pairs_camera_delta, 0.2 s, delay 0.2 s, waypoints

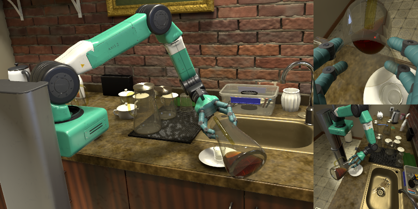R 223 79 1133, 36 64 -68, -85 53 4, 59, tips 19 -37 146, 18 38 147, -18 35 146, -18 -36 146. Camera 608, -8 -94 -33

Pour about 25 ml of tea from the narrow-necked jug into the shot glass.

position x=+0 y=+0 z=+0 rotation rx=-1.3 ry=+0.3 rz=-0.4 grip=-14 thumb thumb_x=-1 thumb_y=+26 thumb_z=-8 index index_x=+2 index_y=-40 index_z=-14 middle middle_x=+2 middle_y=-40 middle_z=-13 ring ring_x=+2 ring_y=+40 ring_z=-14
